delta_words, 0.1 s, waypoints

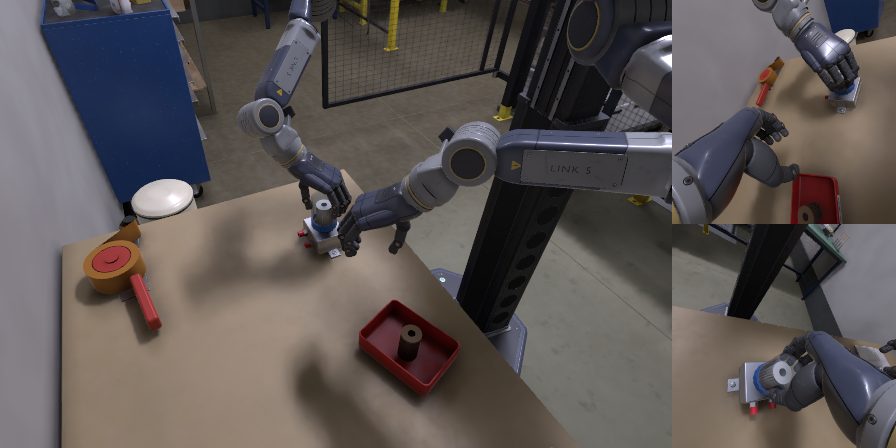R -24 586 702, -1 100 1, 99 1 -13, 47, tips 14 16 125, 21 79 125, 4 78 125, -12 73 122, -28 75 110. L 68 498 498, 0 100 0, 97 1 -26, 47, tips 15 -16 124, 21 -78 125, 4 -78 125, -12 -79 122, -28 -81 109. Base. Camera 1471, 0 67 74, 100 -1 0

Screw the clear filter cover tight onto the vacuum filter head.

R right 3 tipnear 1 cw 39 close 15t505542486i499476495m501486497r500499500l500499500 L right 1 near 1 open 1t500500500i500499500m499500500r500501500l500500500 B500500500
